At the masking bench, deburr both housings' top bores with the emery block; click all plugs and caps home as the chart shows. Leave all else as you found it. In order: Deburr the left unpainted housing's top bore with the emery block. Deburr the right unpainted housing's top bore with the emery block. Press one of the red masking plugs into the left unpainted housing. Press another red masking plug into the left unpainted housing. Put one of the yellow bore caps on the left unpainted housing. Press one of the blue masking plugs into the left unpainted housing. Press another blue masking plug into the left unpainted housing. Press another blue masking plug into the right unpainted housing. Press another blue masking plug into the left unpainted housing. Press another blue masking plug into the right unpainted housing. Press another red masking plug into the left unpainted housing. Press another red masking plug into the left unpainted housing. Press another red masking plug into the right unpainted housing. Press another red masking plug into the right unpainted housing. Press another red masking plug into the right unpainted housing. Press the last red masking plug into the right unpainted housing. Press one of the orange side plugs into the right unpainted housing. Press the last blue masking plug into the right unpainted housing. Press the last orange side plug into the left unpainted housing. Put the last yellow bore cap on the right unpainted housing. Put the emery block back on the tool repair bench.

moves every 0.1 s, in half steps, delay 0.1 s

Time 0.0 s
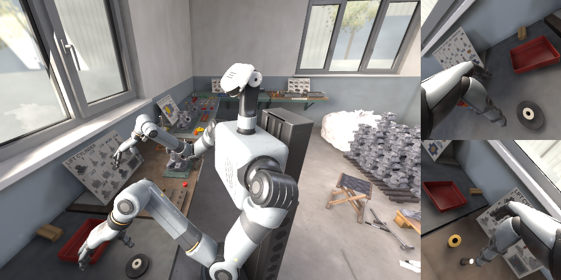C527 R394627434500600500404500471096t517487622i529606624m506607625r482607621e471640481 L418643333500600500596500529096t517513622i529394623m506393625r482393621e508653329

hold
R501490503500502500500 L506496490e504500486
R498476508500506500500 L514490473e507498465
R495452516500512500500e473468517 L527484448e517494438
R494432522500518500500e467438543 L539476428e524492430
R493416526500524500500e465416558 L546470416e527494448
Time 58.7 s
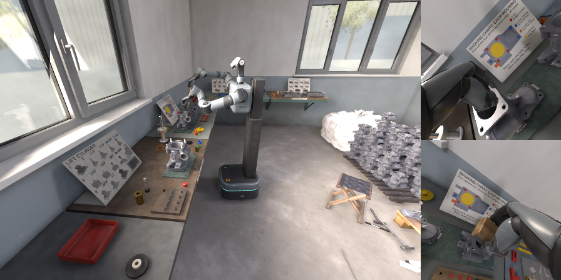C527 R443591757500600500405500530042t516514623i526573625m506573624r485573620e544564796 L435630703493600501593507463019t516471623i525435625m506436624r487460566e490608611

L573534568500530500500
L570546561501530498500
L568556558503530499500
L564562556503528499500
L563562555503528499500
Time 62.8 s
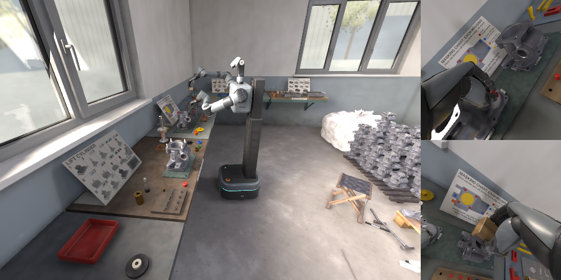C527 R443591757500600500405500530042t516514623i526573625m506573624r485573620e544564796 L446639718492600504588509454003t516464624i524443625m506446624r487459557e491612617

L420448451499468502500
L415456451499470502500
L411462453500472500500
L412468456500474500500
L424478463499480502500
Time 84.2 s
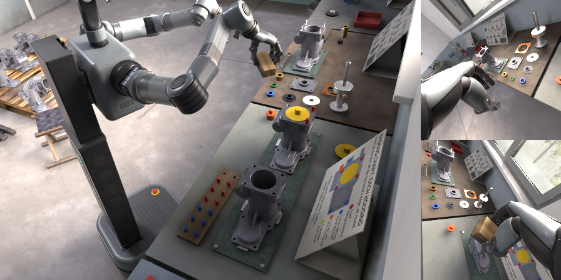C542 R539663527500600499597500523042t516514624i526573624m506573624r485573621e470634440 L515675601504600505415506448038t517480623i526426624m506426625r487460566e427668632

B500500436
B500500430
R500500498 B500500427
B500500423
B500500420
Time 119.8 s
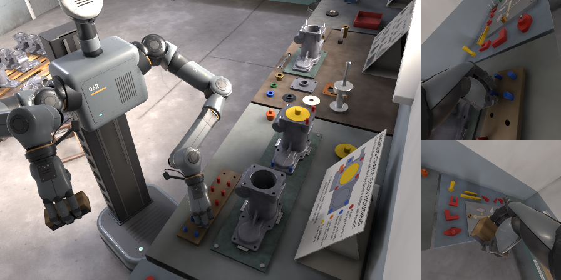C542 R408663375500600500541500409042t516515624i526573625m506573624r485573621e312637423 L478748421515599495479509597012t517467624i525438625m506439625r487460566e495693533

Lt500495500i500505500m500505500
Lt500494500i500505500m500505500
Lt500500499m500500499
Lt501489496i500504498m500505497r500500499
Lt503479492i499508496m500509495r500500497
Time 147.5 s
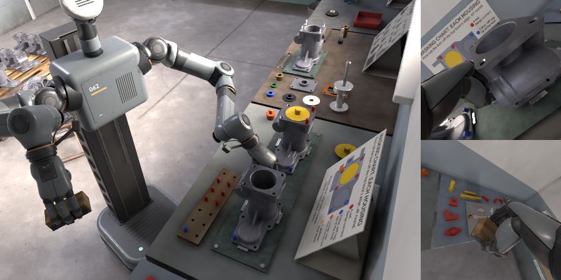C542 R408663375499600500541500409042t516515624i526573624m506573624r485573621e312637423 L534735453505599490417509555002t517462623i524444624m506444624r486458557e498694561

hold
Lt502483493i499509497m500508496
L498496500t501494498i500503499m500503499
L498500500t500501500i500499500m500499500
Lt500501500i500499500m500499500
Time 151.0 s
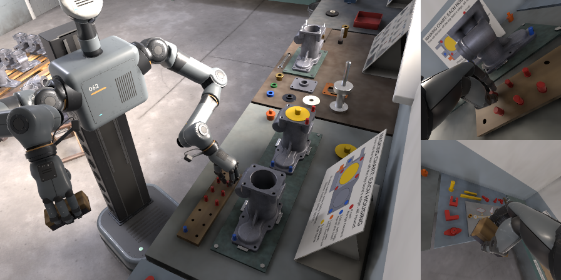C542 R408663375500600500541500409042t516515624i526573624m506573624r485573621e312637423 L501747463507600496411508545006t517466624i524444625m506445625r487460566e491703566

L502460502t502484495i500505497m500507496r500500497
L506434509t501486496i500503498m500506497e517474505
L514416523t501490497i500505498r500500497e521464516
L525412539m500506498r500500497e520458534
L535420555t500490497r500500497
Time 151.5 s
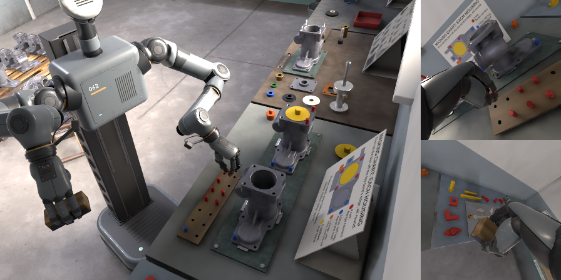C542 R408663375500600500541500409042t516515624i526573624m506573624r485573621e312637423 L504730468508600496411509545003t517464623i524444624m506445624r487460562e495696570

Rt504535491i497481495m501490497r502494499 L545428563t501488496i500506498m500507497r500500497
L553436568r500500497
L559442566
L566444561r500499498e494434568
L574446554
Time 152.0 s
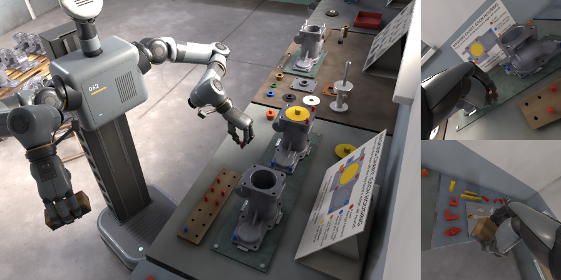C542 R408663375500600500541500409042t516515624i526573624m506573624r485573621e312637423 L519712485507600496411508546003t517464623i524444624m506445625r487459558e495681589

L579448549
L583454549t500489497r500499499
L584462554
L582468562
L577474569500498500500
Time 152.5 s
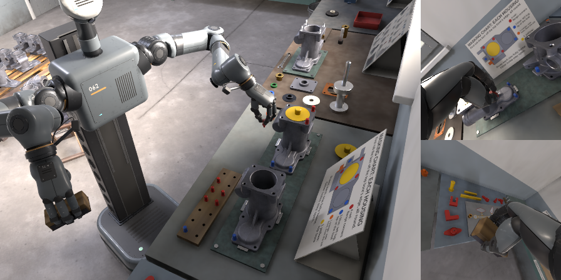C542 R408663375500600500541500409042t516515624i526573624m506573624r485573621e312637423 L538701497507600496412508546003t517464623i524445624m506445625r487458557e492671598

L574478576
L569482580
L567488581
L565490581
L552492570
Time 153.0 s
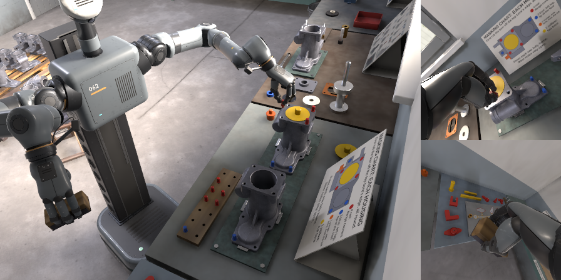C542 R408663375500600500541500409042t516515624i526573624m506573624r485573621e312637423 L558696518507600496411508545003t517464623i524445624m506445625r487458557e485670606

L537498553
L519516530
L506528509
R498500500 L500522498500500500500
hold
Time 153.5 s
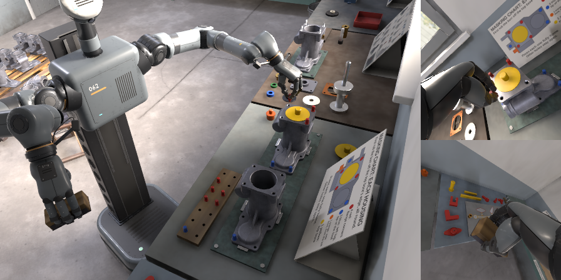C542 R408663375500600500541500409042t516515624i526573624m506573624r485573621e312636423 L564700528507600496411508545003t517464623i524445624m506445625r487458557e482674609

hold
L500500502
R502500500 L500500502502500500500t501486495i499507498
L498502498510500500500t502478491i499511496m500511494
R500498500 L495504493518500501500t502477490i499511495m500512494
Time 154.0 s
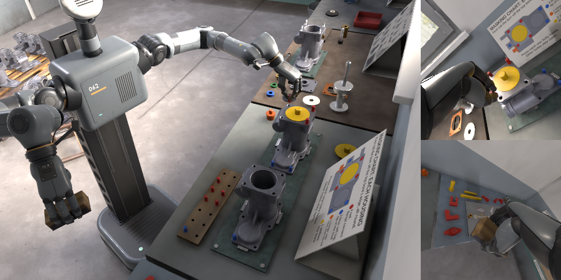C542 R408663375500600500541500409042t516515624i526573624m506573624r485573621e312637423 L564700528506600497411507545003t517464623i524445624m506445625r487458557e482674609

Ri497481495m501490497r502494498 L495506493t503476490i499513495m500513493r500499500
L494508497504500501500
L498510502e500492502
Ri497481495m501490497r502495499 L502512502e500492502
L502512502e500500500
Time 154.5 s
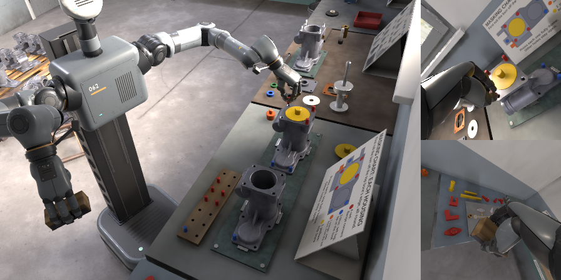C542 R408663375500600500541500409042t516515624i526573624m506573624r485573620e312637423 L564702527506600505411503546002t517463623i524445625m506445624r486457557e484669608

L502510500e500506498
L500514500
L500522500
hold
L501522504
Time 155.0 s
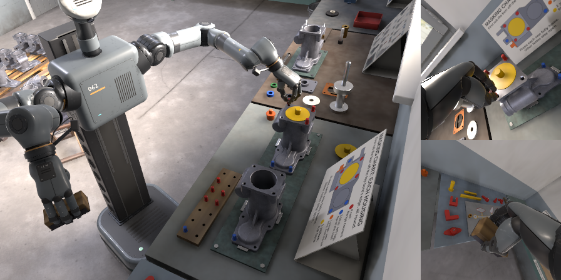C542 R407663375500600500541500409042t516515624i526573624m506573624r485573620e312637423 L564703527507600504411505546001t517463623i524445625m506445624r486457557e484670607

hold
hold
L501506504
L501492504
L504484503
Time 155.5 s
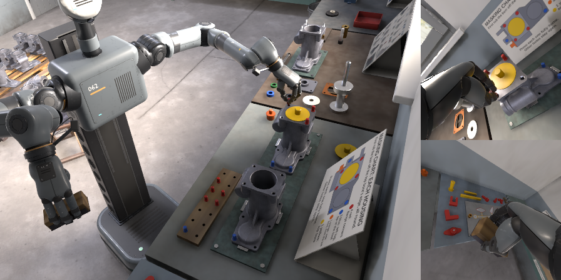C542 R408663375500600500541500409042t516515624i526573624m506573624r485573620e312637423 L564703527506600505411503546002t517463623i524445625m506445624r486457557e484670607

L500478500
L498484502
hold
L500498498
R500500500
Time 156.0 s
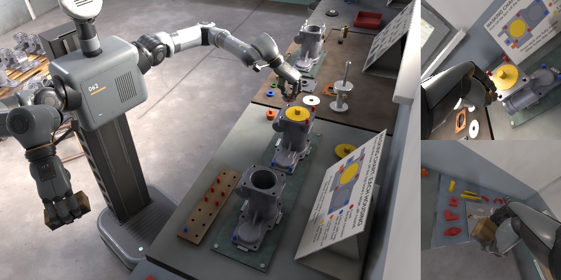C542 R408663375500600500541500409042t516515624i526573624m506573624r485573620e312637423 L564700527506600505411503546002t517463623i524445625m506445624r486457557e485669607

Rt503535491i497481495m501490498r502495499
hold
hold
hold
L498508502494500499500
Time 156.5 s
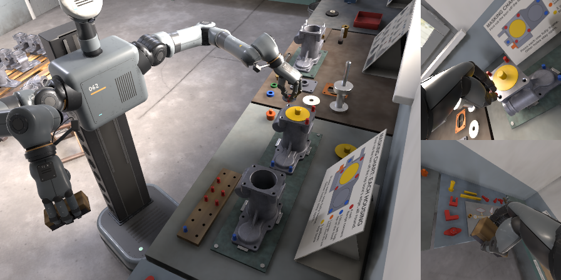C542 R407663375500600500541500409042t516515624i526573624m506573624r485573621e312636424 L564700527506600505411503546002t517463623i524445625m506445624r486457557e485669607

L496516501491500496500
R502498502 L497516504
L500512502
L502510500
L502510500
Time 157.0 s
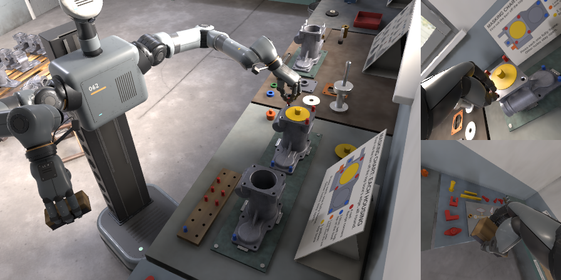C542 R408663375500600500541500409042t516515624i526573624m506573624r485573621e312637423 L564703527508600500411507546002t517463623i524445625m506445624r486457557e483673608

L502514500498500500500
Ri497481495m501490497r502495499 L500518502
hold
hold
L500506500
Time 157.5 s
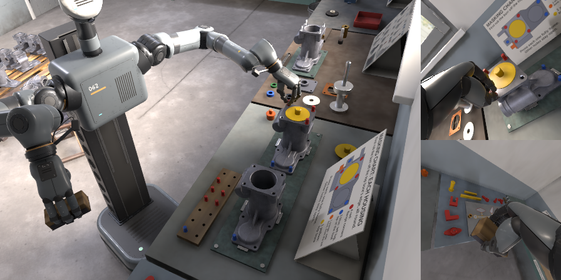C542 R408663375500600500541500409042t516515624i526573624m506573624r485573621e312637423 L564705527508600499411508546001t517463623i524445625m506445624r486457557e482674609

Ri497481495m501490497r502494499
Ri497481495m501490497r502494499 L500508500
Ri497481495m501490497r502494499 L500516500
Ri497481495m501490497r502494499 L500524502
R500500498i497481495m501490497r502494498 L500532500
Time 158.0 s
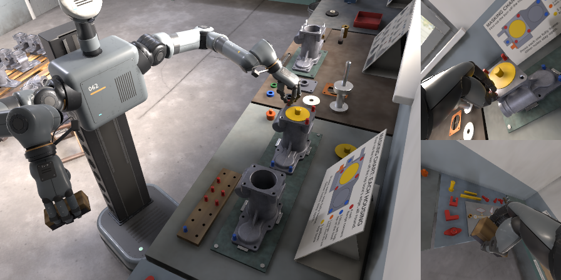C542 R407663375500600500541500409042t516515624i526573624m506573624r485573621e312637423 L564706527509600499411509546001t517463623i524445625m506445624r486457557e482674609

Ri497481495m501490497r502494498 L502538500
Ri497481495m501490497r502494498 L502538500
Rt502535491i497481495m501490497r502495499 L502534500
Ri497481495m501490497r502495499 L502522500
Ri497481495m501490497r502495499 L502508500
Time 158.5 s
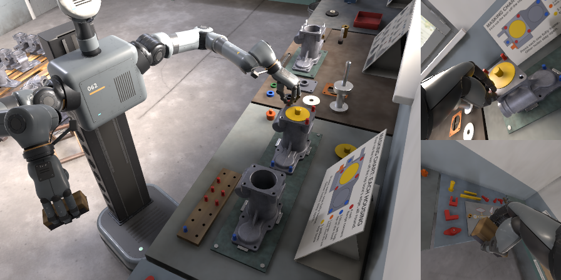C542 R407663375500600500541500409042t516515624i526573624m506573624r485573621e312636423 L564706527510599499412509546001t517463623i524446625m506445624r486457557e482675609

Ri497481495m501490497r502494499 L502498500
Ri497481495m501490497r502494499 L500490500
Ri497481495m501490497r502494499 L500490500
Rt503535491i497481495m501490497r502494498
R500500502i497481495m501490497r502494498 L500492502
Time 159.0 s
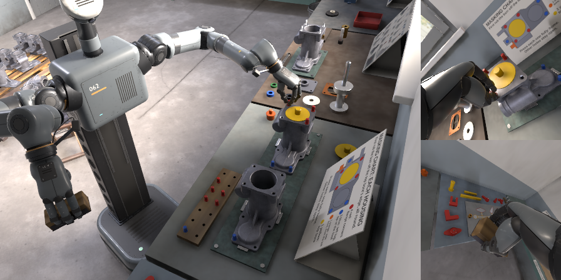C542 R408663375500600500541500409042t516515624i526573624m506573624r485573621e312636423 L564705527507600500411507546002t517463623i524445625m506445624r486457557e482674608

Ri497481495m501490497r502494499
Ri497481495m501490497r502495499 L500492500
Ri497481495m501490497r502494499 Lt502482493i499509496m500510495
Ri497481495m501490497r502494499 L500496500t501494498i500503499m500503499
Ri497481495m501490497r502494499 L500500500t500501500i500499500m500499500
Ri497481495m501490497r502494498 L498502500t500501500i500499500m500499500
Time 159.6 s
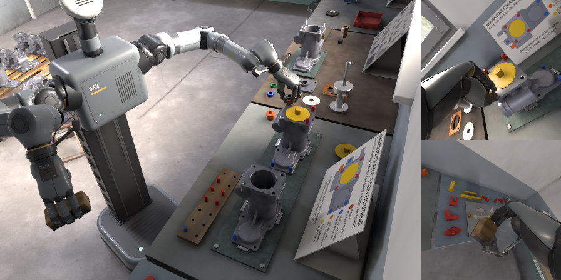C542 R408663375500600500541500409042t516515624i526573624m506573624r485573621e312637423 L564705527508600499411507546004t517465623i524444625m506444625r486457557e482674608

Rt504535491i497481495m501490497r502494498 L498500500t500499500
Ri497481495m501490497r502494498 L500486502t500499500e504486501
Ri497481495m501490497r502495499 L498470500t500503500i500496500m500496500
R498498500i497481495m501490497r502495499 L486468487t500508499i501489500m500491499r500502504
Ri497481495m501490497r502495499 L472480473t500506500i501491500m500492500r500501505
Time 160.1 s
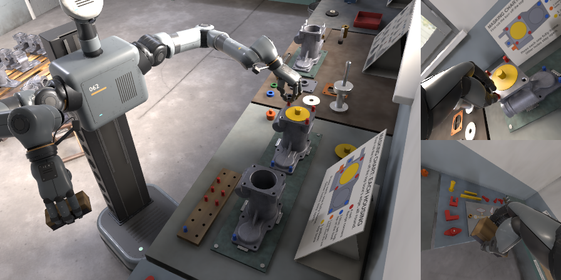C542 R408663375500600500541500409042t516515624i526573624m506573624r485573620e312637423 L563701526508600499411507546013t517469623i525439625m506439625r486458558e483672609

R498500500i497481495m501490497r502495499 L456494453t500503500i500496500m500496500r500501505
Ri497481495m501490497r502495499 L440504438r500501505
Ri497481495m501490497r502495499 L429512430r500501505
Ri497481495m501490497r502495499 L425518430r500501504
Rt503535491i497481495m501490497r502495499 L425524432498500502500e520490479
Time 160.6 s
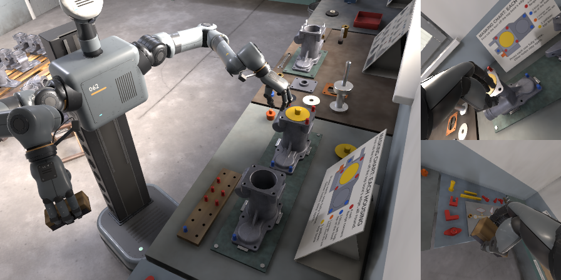C542 R408663375500600500541500409042t516515624i526573624m506573624r485573621e312637423 L547702510508600500411507545020t517472623i525435625m506435625r487460566e487670605

Ri497481495m501490497r502495499 L427528434
Ri497481495m501490497r502495499 L426534438
Ri497481495m501490497r502495499 L426540440
Ri497481495m501490497r502495499 L427546444498502500500
Ri497481495m501490497r502495499 L426550448496502499500
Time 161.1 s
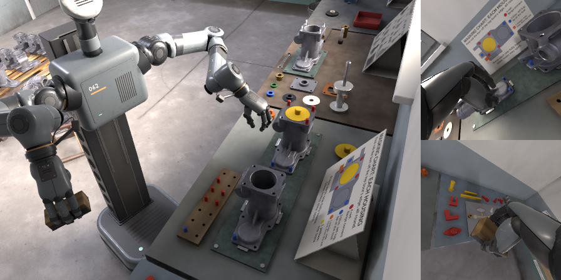C542 R408663375500600500541500409042t516515624i526573624m506573624r485573621e312636423 L527712493508600499411508545020t517472623i525435625m506435625r487460567e492675596

Ri497481495m501490497r502495499 L426554450
Ri497481495m501490497r502495499 L428556450498500502500
Ri497481495m501490497r502495499 L428556450
Ri497481495m501490497r502495499 L428556450
Ri497481495m501490496r502495499 L428552448e497556440
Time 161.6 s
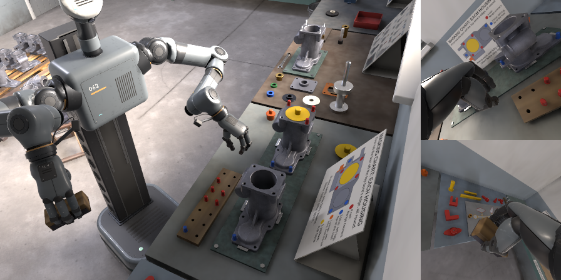C542 R408663375500600500541500409042t516515624i526573624m506573624r485573621e312636423 L507727480508600497411508545020t517472623i525435625m506435625r487460567e493692582

Ri497481495m501490496r502495499 L428548446498502502500e493552438
Ri497481495m501490497r502495499 L434544451e488548441
Ri497481495m501490497r502495499 L442538459498500500500e485540448
Ri497481495m501490497r502495499 L462534473
Ri497481495m501490497r502495499 L484528487
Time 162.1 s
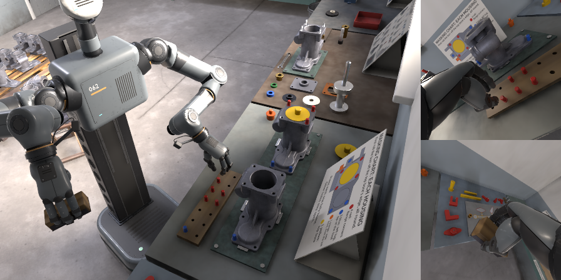C542 R408663375500600500541500409042t516515624i526573624m506573624r485573621e312637423 L491739468508600496411509545020t517472623i525435625m506435625r487460567e490704568

Ri497481495m501490497r502495499 L496518497
R502498502i497481495m501490497r502495499
Ri497481495m501490497r502495499
Ri497481495m501490497r502495499
Ri497481495m501490497r502495499 L500502502
Ri497481495m501490497r502495499 L501514504
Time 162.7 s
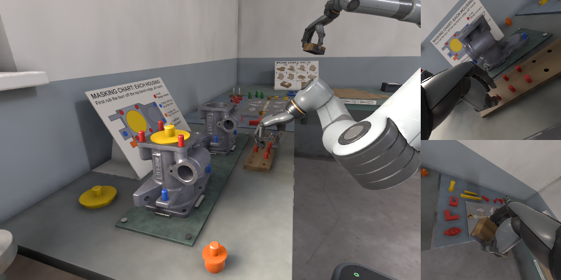C521 R613497540500600500446500584042t516515624i526573624m506573624r485573621e715471506 L544575436492600503594509468020t517472623i525435625m506435625r487460567e560539337

Ri497481495m501490497r502494499 L496526492t500499501i500504500m500503500
Ri497481495m501490497r502494499 L496530492t500496501i499506500m500505500
Ri497481495m501490497r502494499 L499526497t500496500i499506500m500505500
Ri497481495m501490497r502494499 L500514500t500494500i499506500m500505500
Ri497481495m501490497r502494499 Lt500494500i499506500m500505500
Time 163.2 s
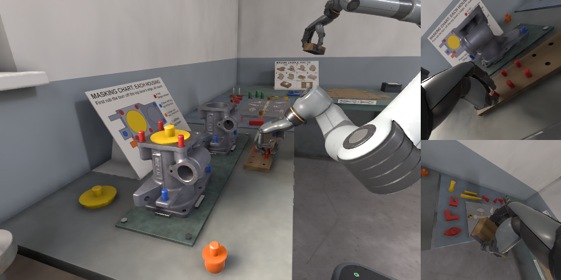C521 R613497540500600500446500584042t516515624i526573624m506573624r485573621e715471506 L544581435492600503594509468011t517468624i525441625m506440625r487460567e562540336

Ri497481495m501490497r502494499 Li499507500m500505500
Ri497481495m501490497r502494498 Lt500499499i500502499m500506499
Ri497481495m501490497r502494498 L501498498t501490497i500506497m500504498r500500499
Ri497481495m501490497r502494499 L501486498t502481493i499509496m500506496r500500497
Ri497481495m501490497r502495499 L499470497t502480493
